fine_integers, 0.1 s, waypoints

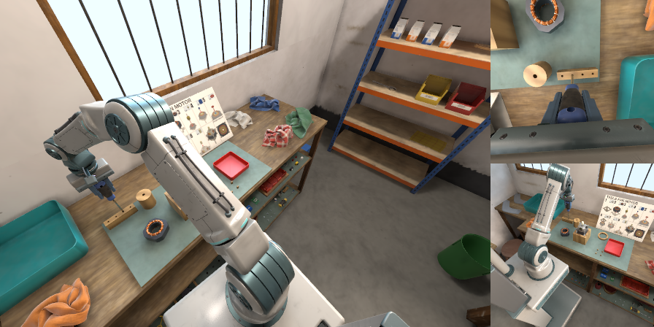R 626 221 186, 0 0 -100, -15 99 0, 31. Base. Camera -14 100 781, 53 -43 -73, -63 -77 0
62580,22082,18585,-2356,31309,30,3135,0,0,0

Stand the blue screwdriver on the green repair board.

62585,22082,18604,-2353,31291,33,15,9,-1,0
